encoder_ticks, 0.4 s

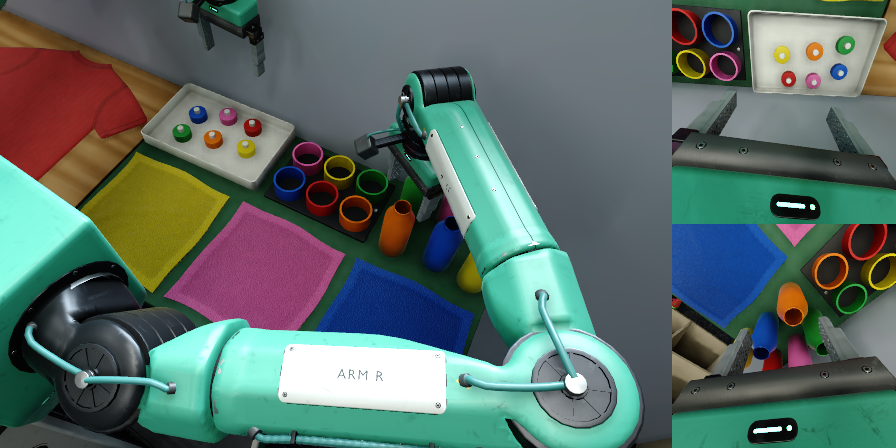R joints 121 63 -116 112 -77 86 -106, 520 -349 214, -1 0 -100, 47 88 0, 81. L joints 99 25 -85 96 99 -98 72, 574 61 254, 0 0 -100, 0 100 0, 110. Torso joints 591. Base. Camera 76 -476 841, 44 26 -86, 56 -83 4
3420,2766,725,3324,1175,3032,838,81,3172,2336,1084,3139,3172,932,2862,110,591,0,0,2048

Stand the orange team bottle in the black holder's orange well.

3376,2748,713,3315,1145,2982,964,81,3172,2336,1084,3139,3172,932,2863,110,591,0,0,2048
